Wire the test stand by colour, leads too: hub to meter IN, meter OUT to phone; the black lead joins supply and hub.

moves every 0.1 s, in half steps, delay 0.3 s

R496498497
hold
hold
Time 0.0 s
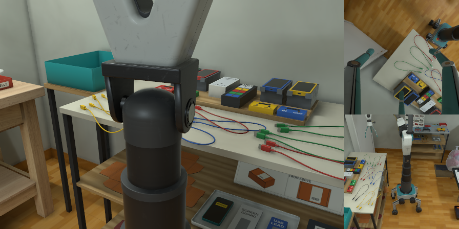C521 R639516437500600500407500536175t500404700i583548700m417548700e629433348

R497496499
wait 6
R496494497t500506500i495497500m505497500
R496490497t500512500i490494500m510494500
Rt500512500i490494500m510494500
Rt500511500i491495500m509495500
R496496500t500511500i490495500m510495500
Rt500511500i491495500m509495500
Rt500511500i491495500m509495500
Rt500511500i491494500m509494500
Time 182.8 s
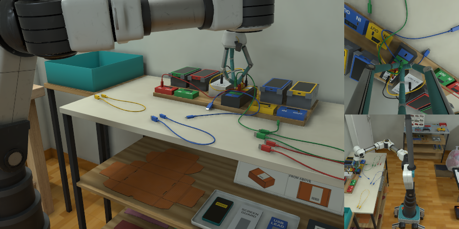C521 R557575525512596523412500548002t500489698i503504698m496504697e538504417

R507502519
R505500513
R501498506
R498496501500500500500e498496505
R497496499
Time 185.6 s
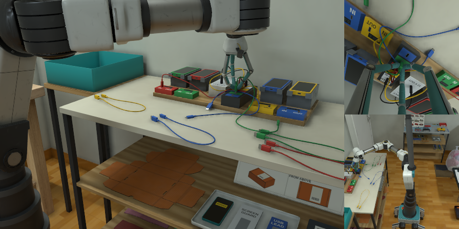C521 R558580529512596524412499547002t500489698i503504698m496504697e537506420

R495508498497518499500
R495508498498512501500
R496508497
R498508496498494501500
R498508496498486501500
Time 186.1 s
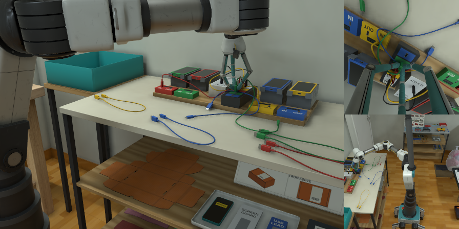C521 R558580528515596522418500557002t500489698i503504698m496504697e537506421

R498508496498482501500
R497508495500482500500
R497508495500480500500
R497508495498478501500
R498508496498480501500
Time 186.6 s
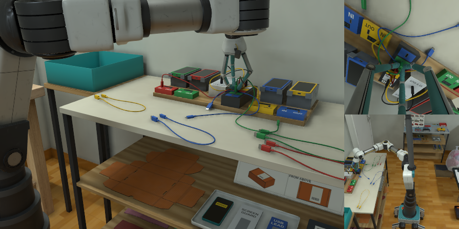C521 R558581528513596523414500551002t500489698i503504698m496504697e537507420

R498508496498482501500m533479480
hold
hold
R495508498498506501500e498500501
R495508498498514501500e497496504
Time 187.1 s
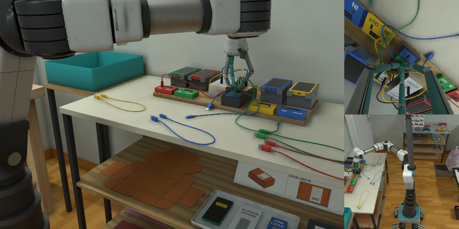C521 R558581528510596525407500537002t500489698i502505698m495504697e537507419

R495508498498518501500
R495508498498516501500
R495508498500512500500
hold
hold
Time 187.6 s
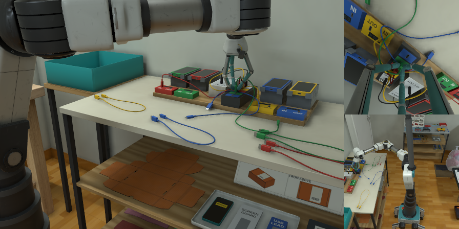C521 R558581528511596524410500544002t500489698i502505698m495504697e537506419

R496508497498500501500
hold
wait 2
R496510497
R496512497498502501500
R496514497
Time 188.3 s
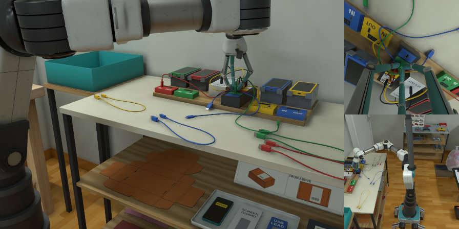C521 R558581528513596524412500547002t500489698i502505698m495504697e537506419

R496516497498502501500
R496516497498502501500
R496516497
hold
hold
R496518497t500534484i462475474m537477477
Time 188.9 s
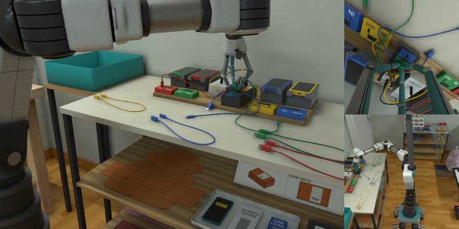C521 R558581528513596524412500548002t500489698i502505698m495504697e537506419

R496520497498502501500i461474473m538477476
R495522496
R495524496t500534484
hold
hold
hold
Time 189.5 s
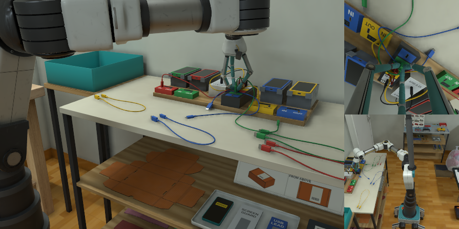C521 R558581528514596524413500549002t500489697i502505698m496504697e537507420

R495526496t500538481i456471467m543473471
R495530496t500539480i455470466m544473469
hold
Rm544472469
R495522494496502502500
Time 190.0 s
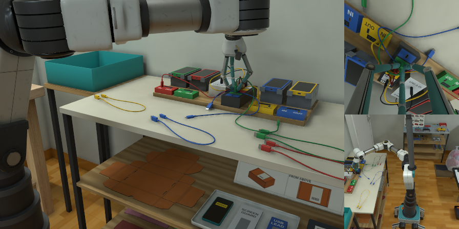C521 R558582528514596524413500549002t500490697i502505698m496505697e537507419

hold
hold
hold
R495524494
R495526494
hold
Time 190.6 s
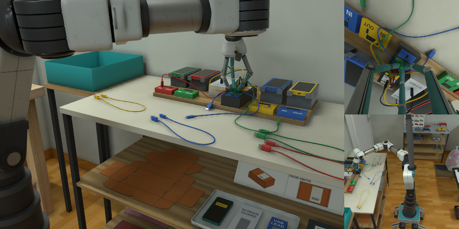C521 R558582528514596524413500550002t500490697i502505698m496505697e537507420

R495524496
R495516496
R496506497
R498504496
Rt500539481m543473470
R495504496t500529487i467477477m532479480
R495502496t500508498i492491494m508493496
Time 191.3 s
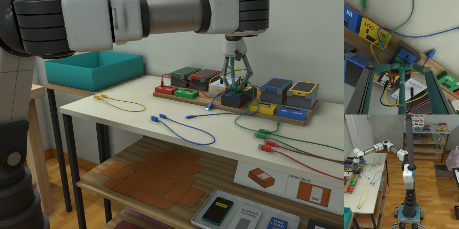C521 R558582528513596523413500550002t500490697i502505698m496505697e537507420

Rt500494502i512503501m491503502
R495500496t500495502m491503502
R498492496t500489502i515505502m487505503
R499478498i510504501m491504501
R496460497t500495500i505502500
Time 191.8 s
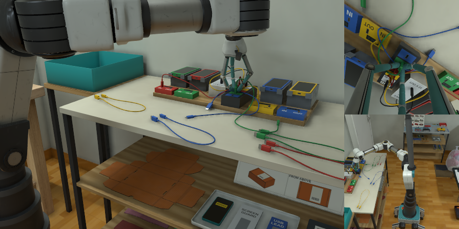C521 R558582528513596523413500550009t500486698i507507698m492506698e537507420

R494446497i502501500m498501500
R492428493t500496500i504502500m496503500
R492418489t500496500m496502500e499464489
R489418488i503502500
R489430488
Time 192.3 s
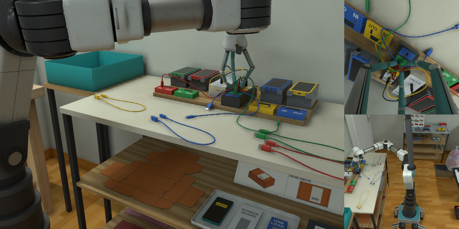C521 R558574527513597523413500550034t500477700i520511699m480511699e537504419

R491454491
hold
hold
hold
R463502503495514507500t500503500i498499500m502499500
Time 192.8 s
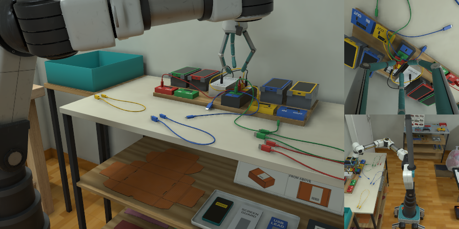C521 R557561525513596523413500550040t500474700i523513699m477513699e537498417

R427512507490532515500t500505500i496498500m504498500
R397536511483550520500t500505500i496498500m504498500
R395562510478562523500t500504500i496498500m504498500e476512571
R417590510477560521500t500505499i494497499m505497499e475524569
R449602506479550516500t500516495i480488493m520489493
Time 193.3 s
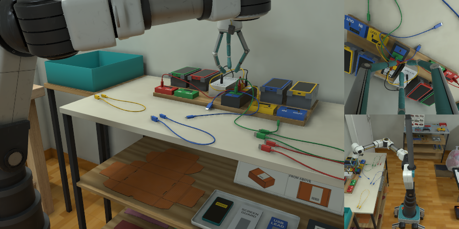C521 R547564526509598516422497563032t500478700i520511699m481511699e535498422

R477594503485536510500t500503499i496498499m504498499
R490576498489522506500t500495502i505503502m495503502
R495544498
R497518499500504500500
hold
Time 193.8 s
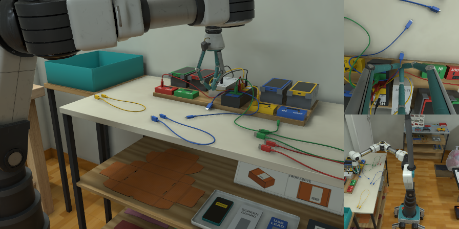C521 R535582527501600501448499585009t500488697i508505697m492505697e531503433

hold
R497498499500500500500
hold
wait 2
R492500493505482497500
R489504488510464493500
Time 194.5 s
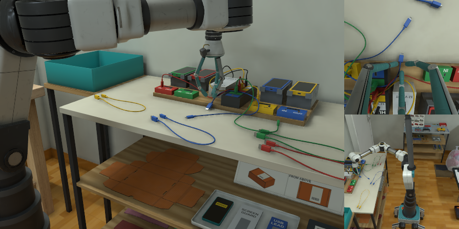C521 R535587527500600500451500587024t500481700i516509699m484509699e531506435

R484508479516444487500e524504447
R483510475516434483500
R483510475516434483500
R484512479513442482500
R488514486509458486500
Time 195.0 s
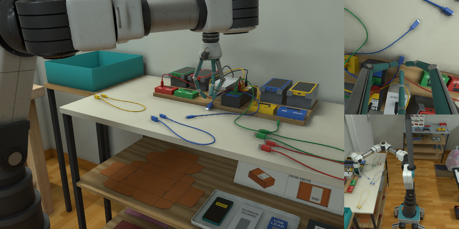C521 R534588525505600507432498573024t500481700i516509699m484509699e533507430

R491518491504472491500
R494524497503486496500
R496528497
R496528497
R497526499
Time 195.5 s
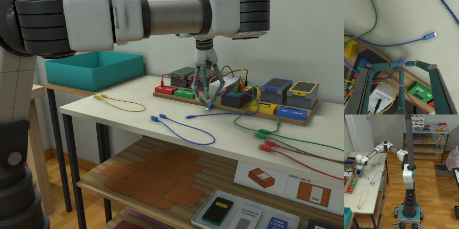C521 R532592522511598517410502544024t500481700i516509699m484509699e537509420

R497518499
Rt500503500i498499500m501499500
Rt500505500i496498500m502498501
Rt500505500
Rt500505500i496498500m503498501
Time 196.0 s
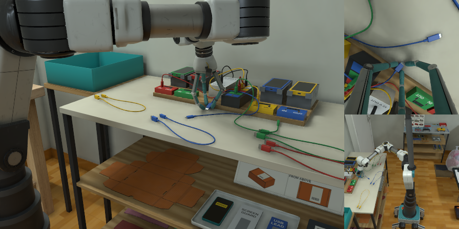C521 R532597522511598518410502544023t500481700i516509699m486509698e537511419

Rt500503499i498499499m502498499
Rt500506497i494496497m507495496
Rt500509496i491494496m510493495
hold
Rt500505498i496498499m505495498
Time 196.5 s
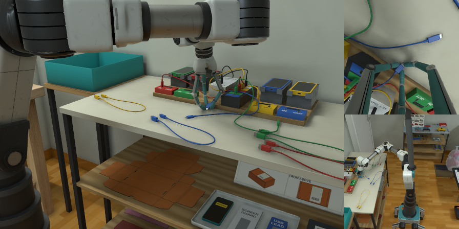C521 R532598522511598518410502544016t500486699i511507698m487508699e537512419

Rt500506499i496497499m506494498
Rt500505499i497498499m505494498
Ri496498499m506494498
Ri497499499
Rm506494498
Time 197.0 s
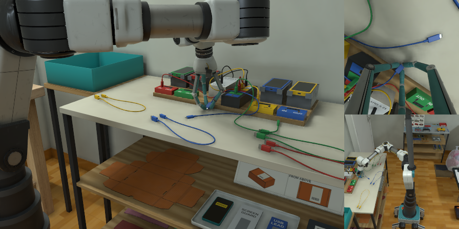C521 R532597522511598518410502544014t500486699i510506698m488508699e537512419

Rt500507498i495498499m507493497
R487498493t500506498i497499499m506494497
R476498483i497498499m506493497e503496489
R463494472i498498500m506494498e505492484
R456490467
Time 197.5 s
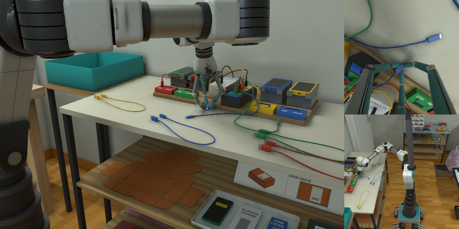C521 R532597522511598518410502544014t500486699i510506698m487508699e537512419

R453488466m507494497
R458488468t500504499i499500500m506495498
R470492477t500501500m502498500
Rt500499500i501500500m499500500
Rt500499500i502501500m499500500
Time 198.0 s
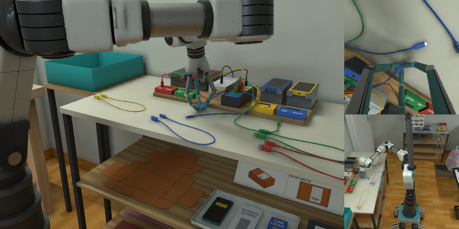C521 R523596516511598518410502544014t500487699i509506698m487508699e538510415

Rt500498500m498501500
Rt500498500i503502500
Rt500495500i505503500m496502500
Ri506503501
Rt500496500m498501500
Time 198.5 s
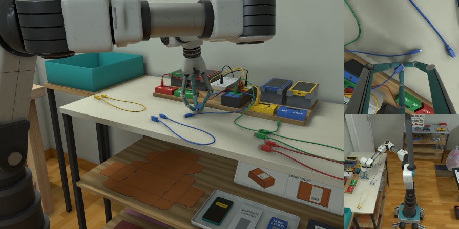C521 R521596514511598518410502544019t500484699i511507699m484509700e538510414

Ri503501501
R497492499i502501500
R497470499
R497448499
R497436499
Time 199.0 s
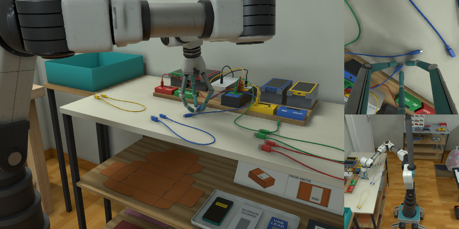C521 R521596514511598518410502544030t500479699i518510700m481511700e538510414

R497442499
R497462499
R497480499
hold
hold
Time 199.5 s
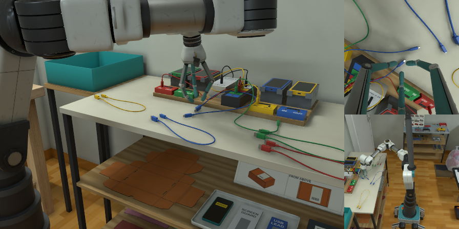C521 R521585514511598518410502544030t500478699i519511699m481511700e538506414

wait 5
R497498499
R498500501500502500500t500502500i498499500m502499500
R499506507496512505500t500503499i497498499m505497498
R500516513491526509500t500507498i491495497m510494497e491500534
R502524521485538515500t500501500i499500500m501499500
R504530525482544516500t500503499i496498499m504498499
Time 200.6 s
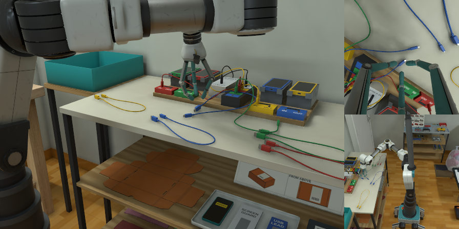C521 R521585514511598518410502544030t500479699i518510699m482511700e538506414

R503532523482540514500t500497502i504502502m495503502
R503532519486534512500t500498501
R502534512490524507500
R499532507
R496526502496506502500
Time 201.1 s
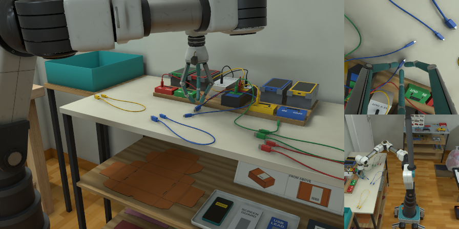C521 R522590518504600505424499565018t500483698i513508698m488507698e535507424

Rt500502500i498499500m502499500
Rt500505500i496498500m505497500
Ri496498500
Rt500505500i496498500m505497500
Rt500505500i496498500m505497500
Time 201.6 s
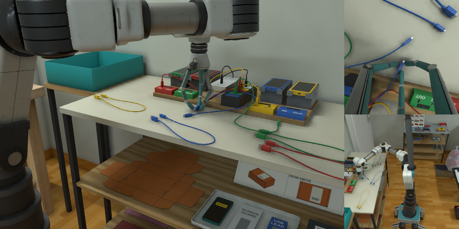C521 R522597519500600500432500573024t500482699i516509699m484509700e534510429

Rt500501500i496497500m505497500
Rt500499500i496497500m500499500
Ri495496500m499500499
Ri495496499
Ri495496499
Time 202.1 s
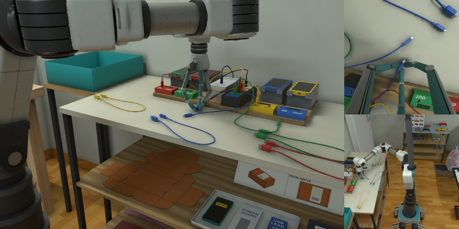C521 R522597519500600500432500574012t500487700i510507700m491506700e534510429

Rt500505499i496497498m505497499
Rt500509497i492495496m510494497
Rt500509497i492494496
Rt500509497i492493496
hold
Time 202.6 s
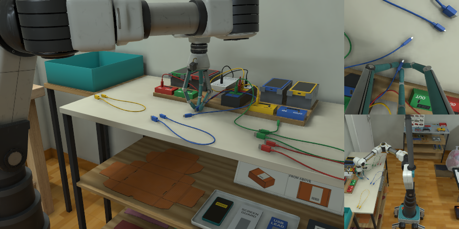C521 R522597519500600500432500574009t500485700i506504700m491506699e534510429

Rm506495497
hold
hold
R500466500502498499500t500510497i490492496m508494497
R504434500502494499500t500516495i484488492m515490493e502470495
R521400498500490500500t500519492i480485489m519487490e501454493
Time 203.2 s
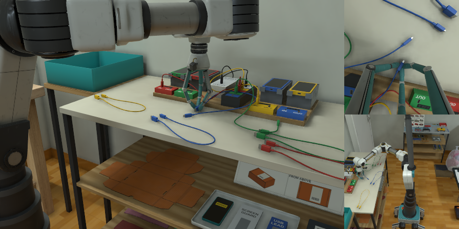C521 R522597519500600500432500574005t500487700i504504699m494504699e534510429

R539386498499484498500t500519493i480485489
R558380499500480500500
R570388500500478500500i480484489
R576420499500478500500
R572462499499478498500
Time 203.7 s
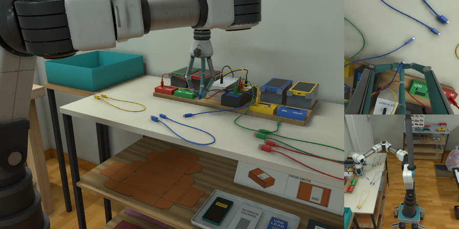C521 R526583519500600500428500570003t500488699i503504699m495504698e534503427

R551520498499482498500e500510504
R527560500499488498500
R506574499499492498500
R500562500
R497536499500496500500
